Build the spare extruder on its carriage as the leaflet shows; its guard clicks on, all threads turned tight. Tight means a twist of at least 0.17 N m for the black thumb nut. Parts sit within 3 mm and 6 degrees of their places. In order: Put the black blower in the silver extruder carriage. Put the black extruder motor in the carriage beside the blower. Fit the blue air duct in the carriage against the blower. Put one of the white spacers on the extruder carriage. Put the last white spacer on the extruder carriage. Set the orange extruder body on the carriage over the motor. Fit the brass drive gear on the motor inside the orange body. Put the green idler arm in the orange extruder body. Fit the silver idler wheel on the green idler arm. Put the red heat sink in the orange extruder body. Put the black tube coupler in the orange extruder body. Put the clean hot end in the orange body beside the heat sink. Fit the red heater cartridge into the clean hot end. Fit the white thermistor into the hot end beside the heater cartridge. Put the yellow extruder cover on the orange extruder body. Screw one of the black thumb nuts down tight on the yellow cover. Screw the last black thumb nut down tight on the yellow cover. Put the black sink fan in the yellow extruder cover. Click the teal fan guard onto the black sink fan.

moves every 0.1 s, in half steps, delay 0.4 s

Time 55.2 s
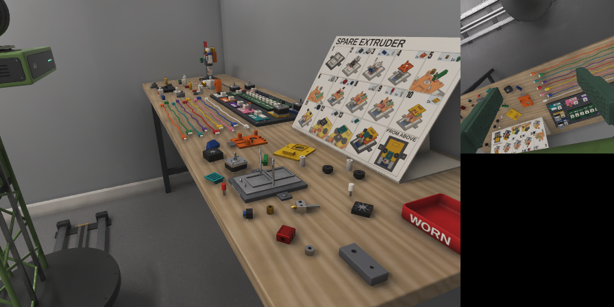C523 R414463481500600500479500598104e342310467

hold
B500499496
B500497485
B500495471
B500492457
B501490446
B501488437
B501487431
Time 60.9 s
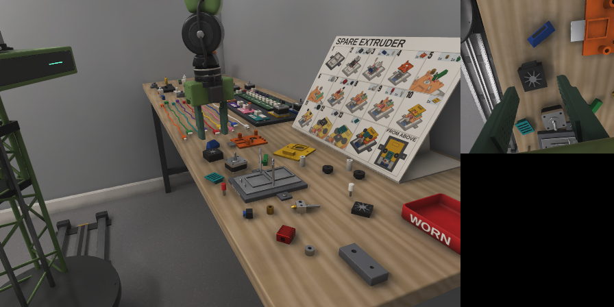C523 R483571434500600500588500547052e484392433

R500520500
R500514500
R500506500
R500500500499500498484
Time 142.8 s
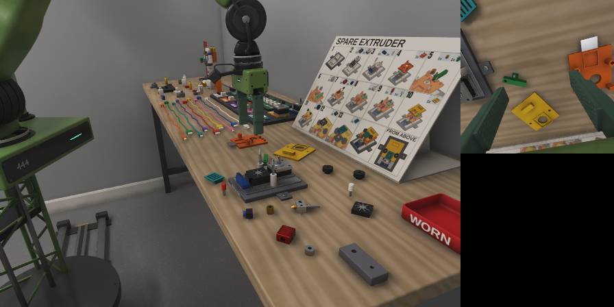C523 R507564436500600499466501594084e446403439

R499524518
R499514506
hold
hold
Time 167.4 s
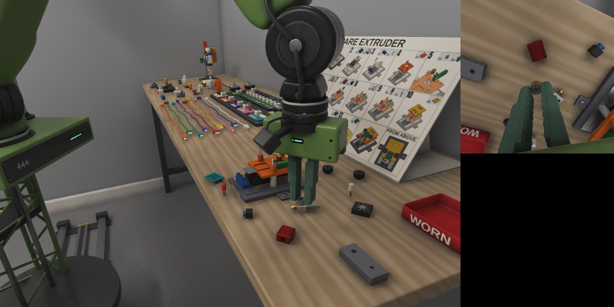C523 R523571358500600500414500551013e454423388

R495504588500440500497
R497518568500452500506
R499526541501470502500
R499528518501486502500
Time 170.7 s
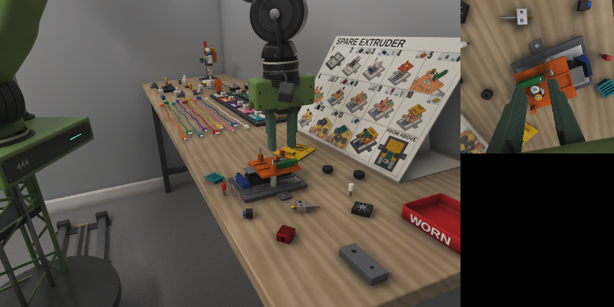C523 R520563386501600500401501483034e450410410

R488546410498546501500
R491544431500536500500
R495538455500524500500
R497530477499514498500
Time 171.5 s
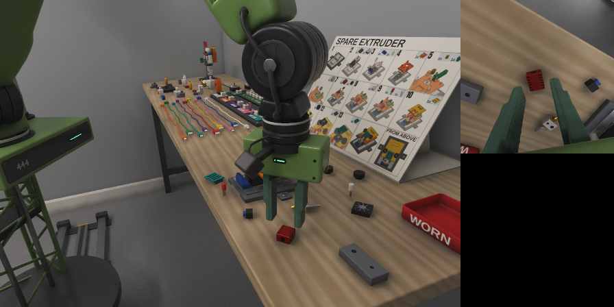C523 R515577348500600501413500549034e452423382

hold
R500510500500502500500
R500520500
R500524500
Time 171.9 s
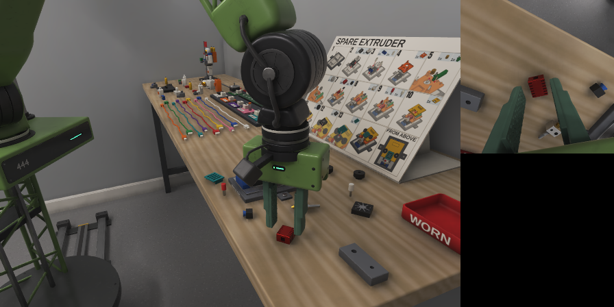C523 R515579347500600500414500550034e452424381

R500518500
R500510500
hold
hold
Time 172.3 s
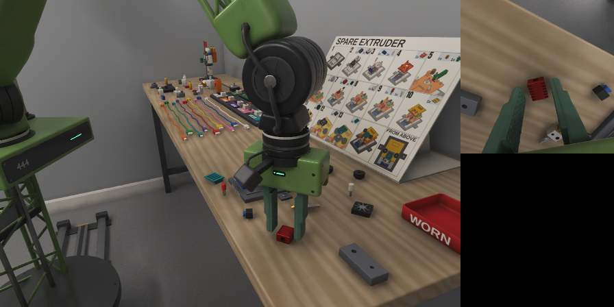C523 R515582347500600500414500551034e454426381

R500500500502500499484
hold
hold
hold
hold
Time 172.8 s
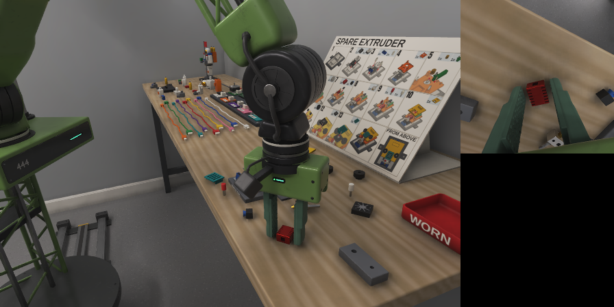C523 R515584347500600500414500551034e455427380

hold
R500500500500500500496
hold
hold
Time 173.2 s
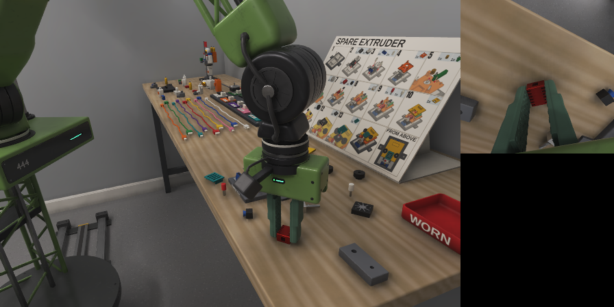C523 R515584347501600500414500551021e455427380

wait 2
R497482510501506502500
R497460525501512502500
R493442556503524500500
R490438584506536501500
R487434604507544502500
R486436612508548501500
R486446612507548499500
R487458604507546499500
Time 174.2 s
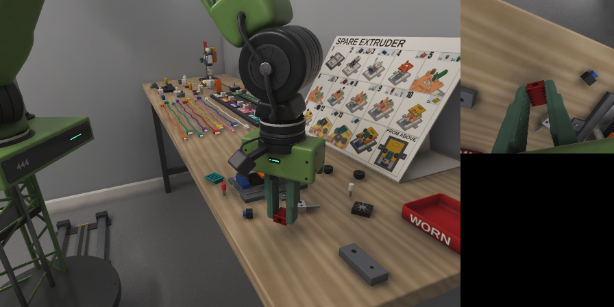C523 R514576353500600501420499560021e451421385

R493478585507538499500
R494498563506530498500
R497528535504516499500
R500550513
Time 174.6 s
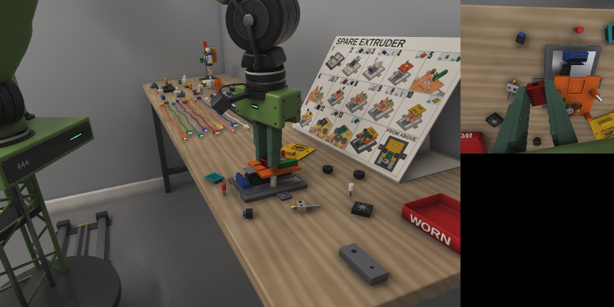C523 R511562377502600506446496584021e444408401

R501552502500502500500
R500538500
R500518500
hold
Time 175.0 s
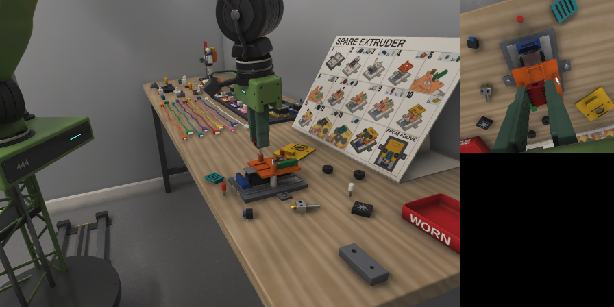C523 R510562392504600509465493594021e443405408

hold
hold
hold
R500504500
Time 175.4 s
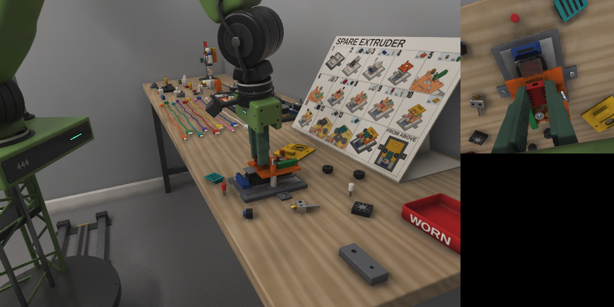C523 R510571392504600509466493594021e448410406

R500508500
R500508500
R500504500
R498502497500498500500
R496500495
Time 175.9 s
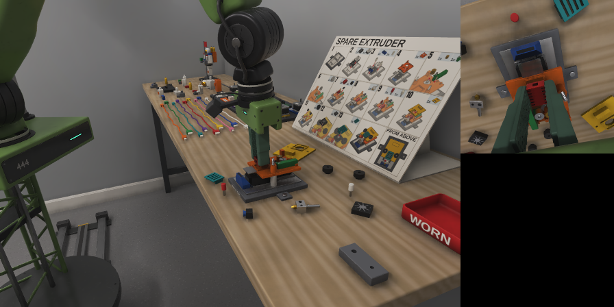C523 R510571392504600509466493594021e448410406

R498502497492500503500
R500504497487500505500
R502504499488500504500
R500504500491500502500
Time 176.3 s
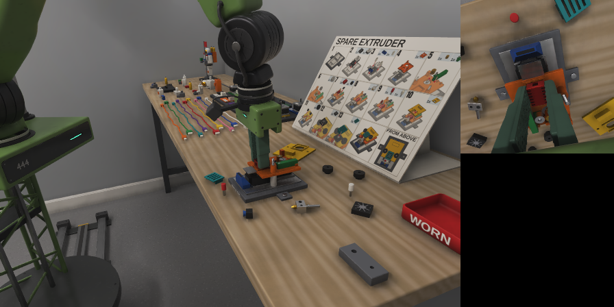C523 R510572392504600509466493594021e449411406

R501502502496500501500
hold
hold
R500502500500500500510
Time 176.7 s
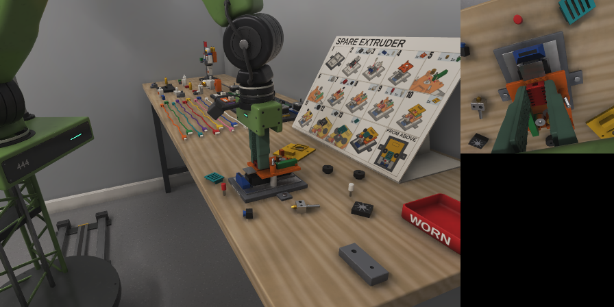C523 R510573391501600502466499594021e450411408

R500502500500500500505
hold
hold
R500496500
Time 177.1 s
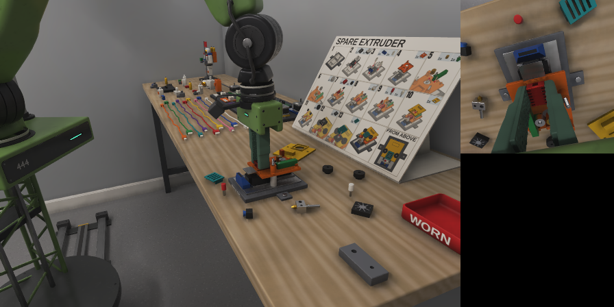C523 R510573391501600500466500594021e451411409

R500482500
R499466498
R497458492500504500500
R495464481501510502500
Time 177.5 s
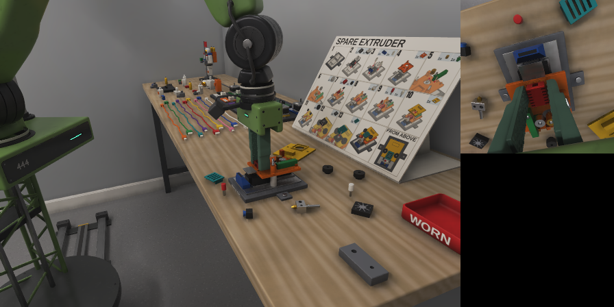C523 R510573391501600500466500594026e451411409

R487480454501520502500
R479502428500530500500
R477526412500534500500
R475544410498534501500
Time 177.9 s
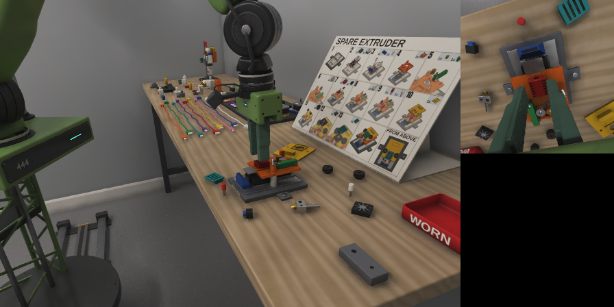C523 R509567390501600500467500594026e447408410

R479552428498530501500
R485552451500522500500
R493544472500512500500
R497532487
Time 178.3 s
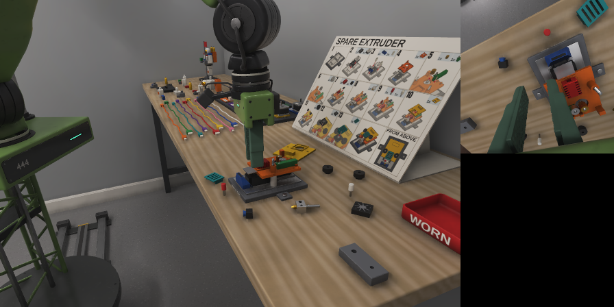C523 R506566376501600500487500599026e444408401

R500516497500502500500
hold
hold
hold
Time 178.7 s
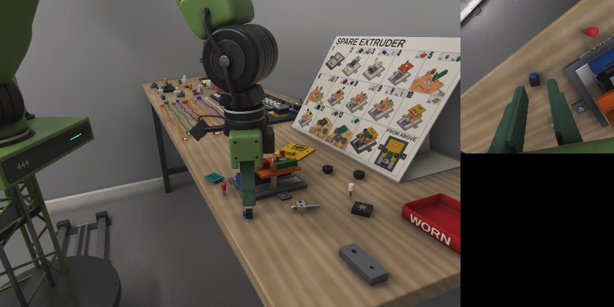C523 R502578364500600500504500600026e448415390

R498506501
R500514503500498500500
R501516502
R500514500
hold
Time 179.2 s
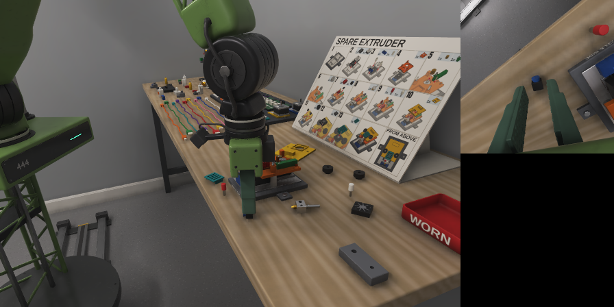C523 R502580364500600500505500600026e449417390

R500502500
R500500500499500498484
hold
hold
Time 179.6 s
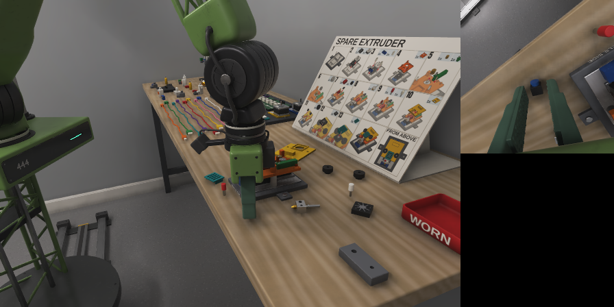C523 R502583364500600500504500600026e451419389

hold
hold
hold
R502480503500506500497
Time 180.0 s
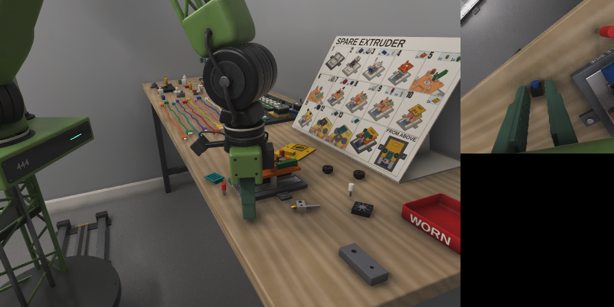C523 R502583364501600500504500600016e451419389

R505460506500518500497
R510450515500538500506
R517452522501558502500
R521454527500568500500
R519462528500572500500
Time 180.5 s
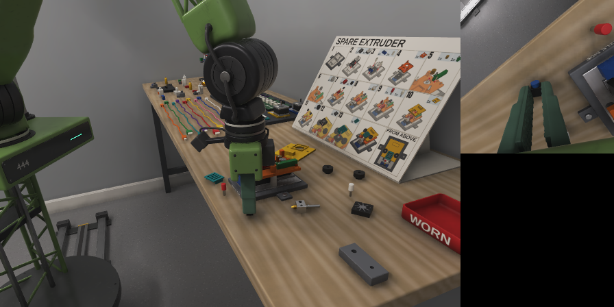C523 R502580364501600500508500600013e450418390

R521468530500572500500
R521472530500572500500
R521476530500570500500
R522478531500570500500
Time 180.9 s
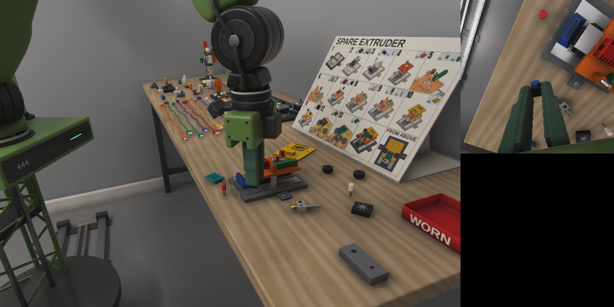C523 R506570369501600500550500587013e446412395

R522480531500572500500
R521482530502572499500
R522486531502570499500
R522488531500570500500
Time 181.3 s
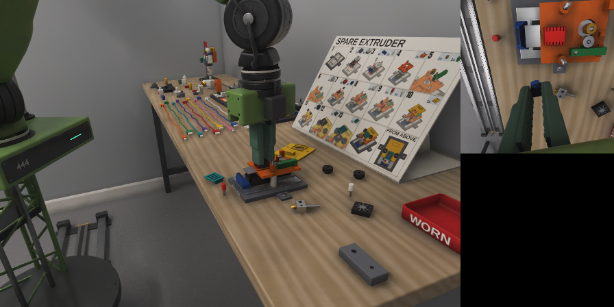C523 R511564376500600499588500548013e445409401

R522492531500572500500
R521494530500572500500
R521496530500570500500
R521500530500570500500
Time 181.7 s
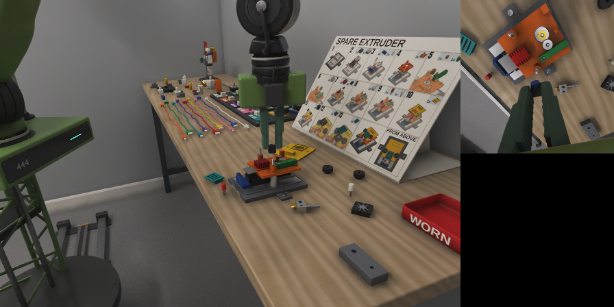C523 R515560383500600500600500495013e445407406

R521508530500572500500
R519516528500570500500
R517528525500566500500
R514538522500558500500
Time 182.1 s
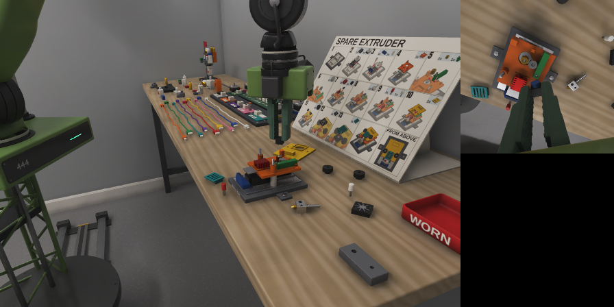C523 R520559390500600500583500444013e447408411

R510542513500534500500
R504534505500512500500
R500520500
hold
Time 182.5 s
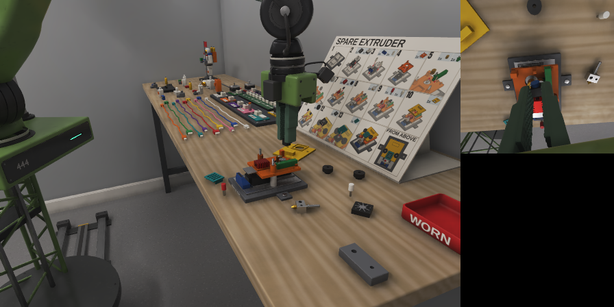C523 R524563396499600500543500410013e451411414

hold
hold
hold
R500502500
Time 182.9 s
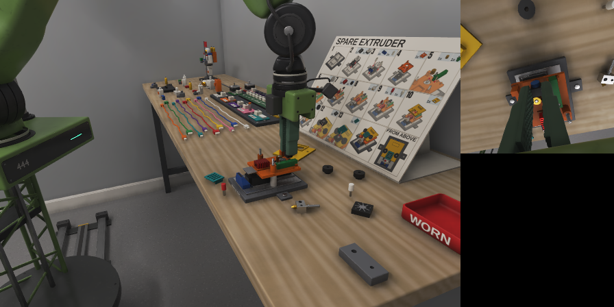C523 R525570397499600500534500406013e456415414

R500504497
R500508497
R500510500
hold
hold
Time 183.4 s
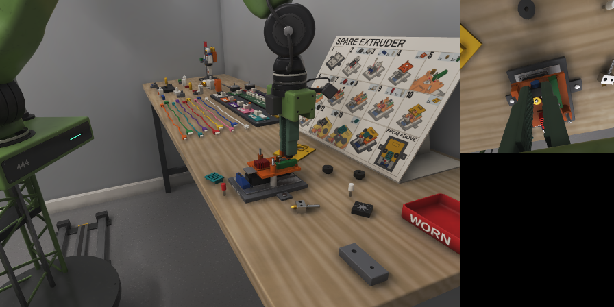C523 R525570397499600500534500406013e456415414

hold
R500502500500500500510
R500502500500500500504
R500494500
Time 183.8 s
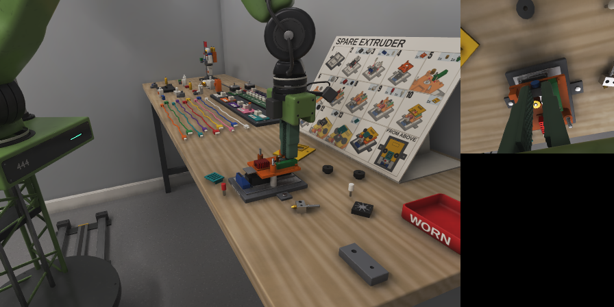C523 R525571397499600500534500406013e457416414

R500476500
R498460494500502500500
R500450480499508498500
R500460462500514500517
R500490439500522500500
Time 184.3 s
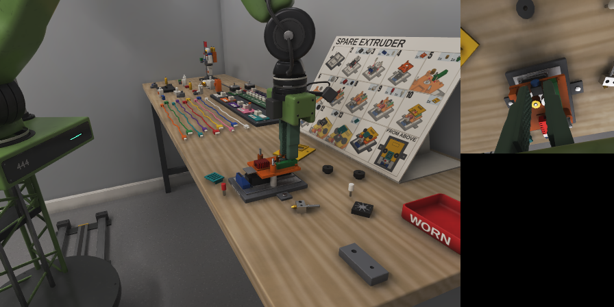C523 R525571397499600500534500406017e457416414

R501522423500528500500
R499546414502528499500
R500556419502526499500
R502556435500524500500
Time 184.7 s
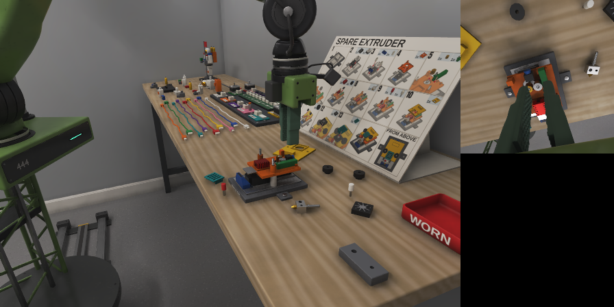C523 R525562392500600500529500404020e452411413

R500550454497518500500
R499538473499510498500
R499524486500506500500
R501510494
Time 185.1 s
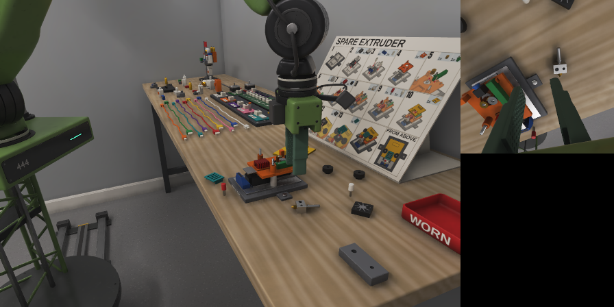C523 R525570374500600501508501400034e455418400

hold
hold
R500512500
R502522499
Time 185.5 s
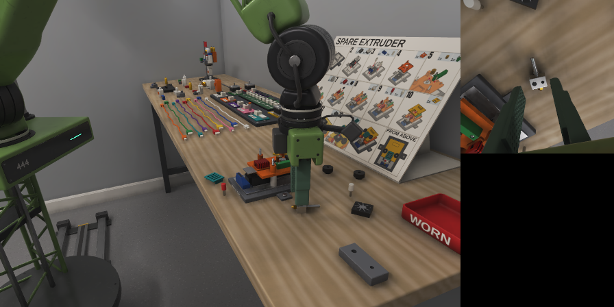C523 R525579367500600500498500400034e458424394

R502524499
R500520500
R500512500
hold
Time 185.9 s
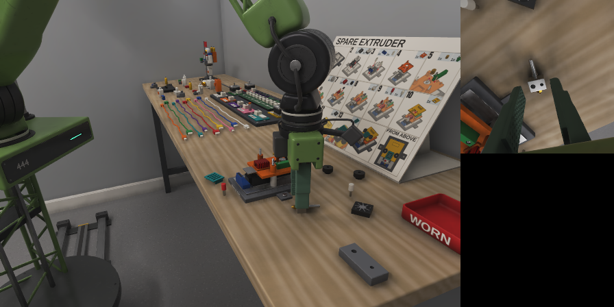C523 R525580367500600500498500400034e459425394

hold
R500500500499502498479
hold
R498498501500500500500
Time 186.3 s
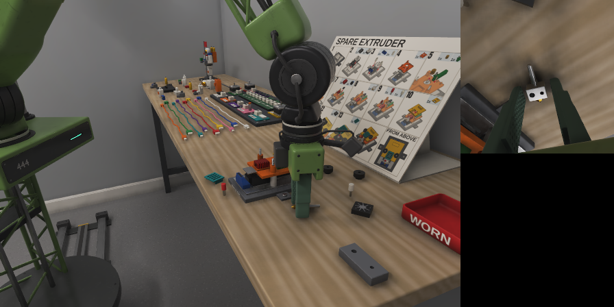C523 R525584367500600500498500400034e461428393

hold
R500500500
hold
hold
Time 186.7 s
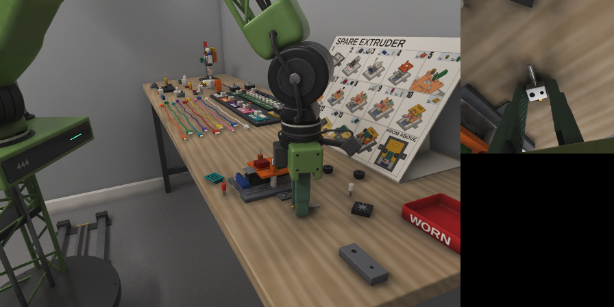C523 R525584367501600500497500400022e461428393

hold
R498478501
R495452504500498500500
R481426515500492500500
R464416528500484503500
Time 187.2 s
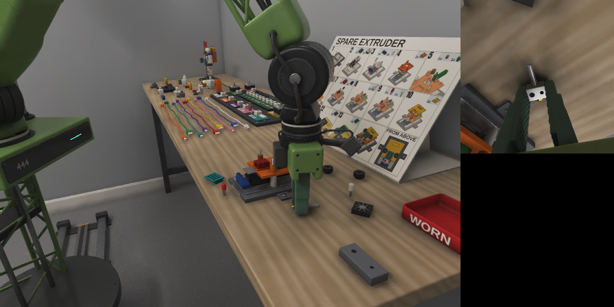C523 R525584367500600500497500400021e461428393

R439420545501476504500
R423440558501470504500
R419466559499470506500
R422486556498470504500
